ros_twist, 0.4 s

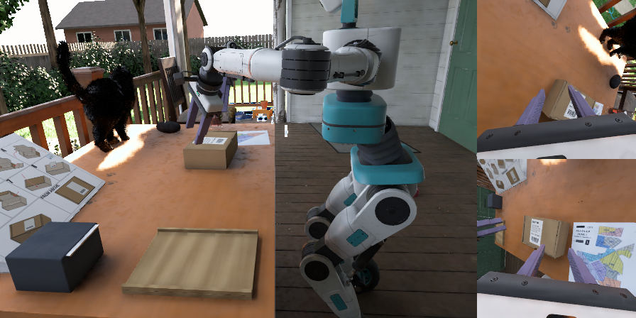R 533 -99 161, -1 59 -81, 11 -80 -59, 60. L 514 255 150, 44 -32 -84, 60 -59 54, 60. Base. Camera 127 1146 413, 25 -90 -35, -97 -25 -5

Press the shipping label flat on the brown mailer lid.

finished: true
